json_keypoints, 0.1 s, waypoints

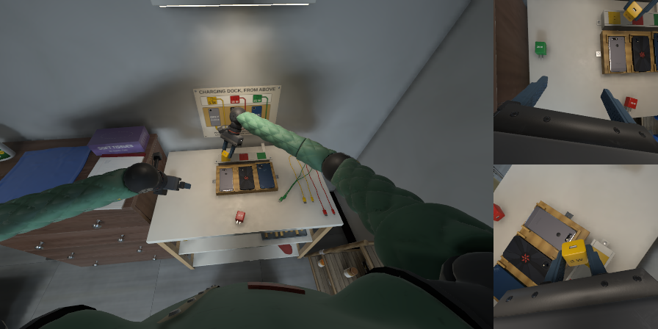R 799 31 910, -35 35 -87, 70 71 0, 37. L 567 240 1001, 46 -12 -88, -26 -96 0, 102. Base. Head -6 50. Camera 141 -4 1611, 63 -7 -77, -10 -99 0
{"right": {"points": [841.4, -11.2, 1014.4, 778.8, 10.8, 910.3, 819.2, 51.7, 910.6]}, "left": {"points": [512.1, 254.7, 1106.9, 550.9, 181.3, 1001.1, 582.8, 298.6, 1001.2]}, "base": [0.0, 0.0, 0.000], "head": [-0.105, 0.872]}

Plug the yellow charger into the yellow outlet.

{"right": {"points": [842.9, -29.2, 1007.1, 786.7, 20.2, 910.3, 827.4, 44.6, 910.7]}, "left": {"points": [512.4, 256.3, 1106.3, 551.4, 181.8, 1001.3, 583.0, 299.3, 1000.2]}, "base": [0.4, 0.3, 0.000], "head": [-0.100, 0.858]}
